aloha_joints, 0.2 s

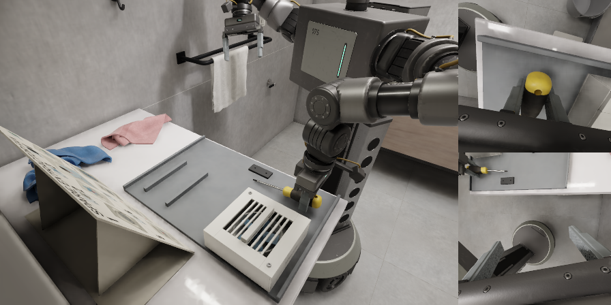R joints 130 46 -88 144 -60 26 -20, 354 -152 273, 14 41 -90, 70 -68 -20, 110. L joints 109 51 -122 133 -69 -2 106, 390 324 29, 0 -2 -100, 88 47 -1, 32. Torso joints 702. Base. Camera 758 675 527, -32 -74 -59, -92 39 0
[1.903, 0.892, -2.125, 2.322, -1.197, -0.043, 1.853, 0.29, 2.263, 0.807, -1.539, 2.507, -1.042, 0.447, -0.346, 1.00, 0.702, 0.000, 0.000, 0.000]

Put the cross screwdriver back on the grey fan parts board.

[1.887, 0.871, -2.131, 2.312, -1.205, -0.057, 1.860, 0.27, 2.263, 0.806, -1.539, 2.507, -1.041, 0.446, -0.345, 1.00, 0.702, 0.000, 0.000, 0.000]
